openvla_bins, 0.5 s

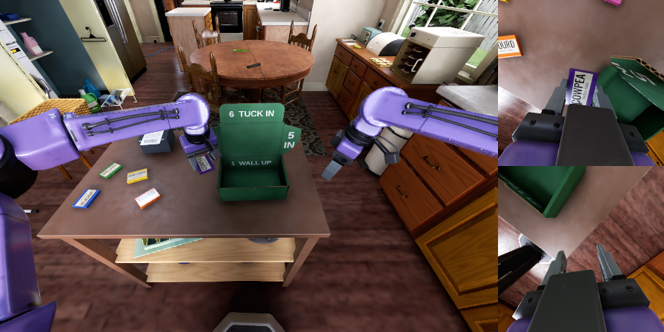R 247 7 554, -18 63 76, 62 -53 58, 60. L -152 -12 614, -9 58 81, 88 -34 34, 50. Base. Head 2 46. Camera 1350, 0 -70 -72

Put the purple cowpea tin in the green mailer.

128 128 128 128 128 128 162 224 137 119 128 154 154 117 128 128 128 128 128
